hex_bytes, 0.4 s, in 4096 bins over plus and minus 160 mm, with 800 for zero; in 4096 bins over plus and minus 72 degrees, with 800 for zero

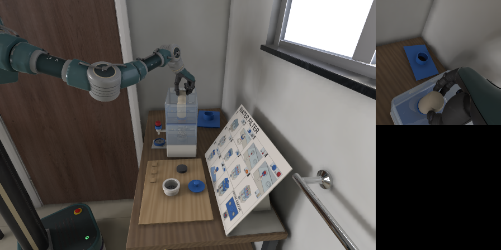R -26 363 984, -16 98 6, 84 11 54, 35, tips 15 22 124, 23 73 125, 6 72 124, -10 40 65, -22 39 58. Base. Camera 628, 0 49 87, 100 0 0

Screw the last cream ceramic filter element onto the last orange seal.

8017E87FD773877C46CDB80B82F7FB7FA7DC7FB8007DA7FC8007FE7E07FA7FF7EE800800800
